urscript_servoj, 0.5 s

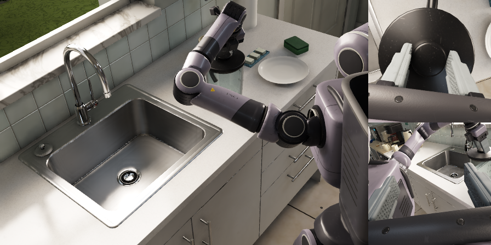R joints 62 29 -12 124 -63 70 -4, 291 -70 386, -13 99 -7, 99 13 -2, 94. L joints 129 63 -104 102 -89 92 53, 479 374 236, 41 12 -90, 29 -96 1, 51. Torso joints 374. Camera -871 529 1085, 76 0 -64, -7 -99 -8
servoj([1.0786, 0.5050, -0.2108, 2.1600, -1.0955, 1.2141, -0.0749]) # right
rq_move(0) # right
servoj([2.2486, 1.1081, -1.8179, 1.7793, -1.5613, 1.5981, 0.9317]) # left
rq_move(118) # left
set_torso([0.374])

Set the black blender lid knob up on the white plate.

servoj([2.3191, 1.0599, -1.8220, 1.6995, -1.5101, 1.6496, 0.8923]) # left
rq_move(144) # left
